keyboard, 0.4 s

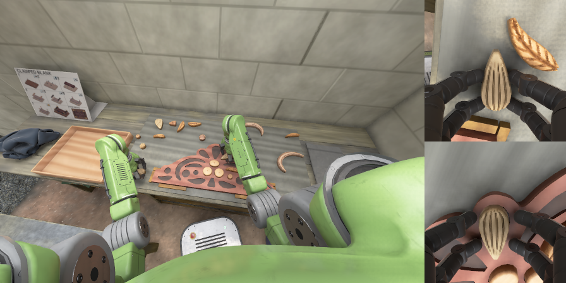R 86 679 368, 0 100 0, 41 0 -91, 40, tips 18 -27 146, 18 29 146, -18 24 146, -18 -24 146. L -374 696 280, 0 100 1, -10 -1 99, 23, tips 19 20 146, 18 -19 146, -18 -18 146, -18 21 146. Base. Camera 729, 0 83 56, 100 0 0

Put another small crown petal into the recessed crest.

R> d4 r24 w2 index 0 -1 1 middle 0 4 0 ring 0 -3 0 L> d5 r35 w1 q2 x15
